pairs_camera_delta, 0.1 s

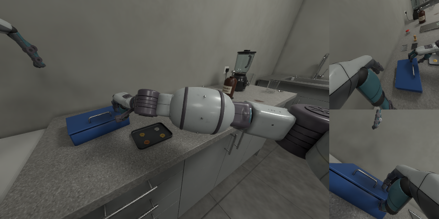R -224 19 554, -39 55 73, -56 -78 29, 38, tips 21 28 153, 30 87 155, 6 87 155. L -483 -143 344, 0 89 45, -25 44 -86, 119, tips 21 14 152, 30 -130 154, 6 -130 154. Head 14 27. Camera 1257, 0 -89 -45

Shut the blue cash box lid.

R: position x=+0 y=+2 z=+1 rotation rx=+0.1 ry=+0.0 rz=+0.0 grip=-3 thumb thumb_x=+0 thumb_y=+2 thumb_z=+0 index index_x=+0 index_y=-1 index_z=+0 middle middle_x=+0 middle_y=+0 middle_z=+0 | L: position x=+0 y=+0 z=+0
